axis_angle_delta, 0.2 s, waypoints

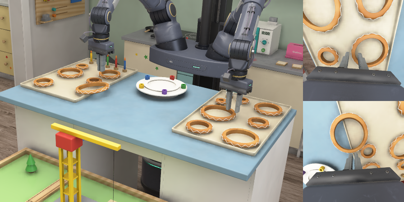R 590 -197 96, -1 0 -100, -18 -98 0, 6. L 558 386 53, 0 0 -100, -18 -98 0, 27. Base. Camera 2039 865 704, -80 -45 -39, -50 86 5

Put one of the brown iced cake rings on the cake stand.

right position: -0.1 -0.2 -0.3; rotation: 0.06 0.27 -0.96 6.8; gripper: 2.7
left position: 0.0 0.0 0.0
base: 0.0 0.0 0.0
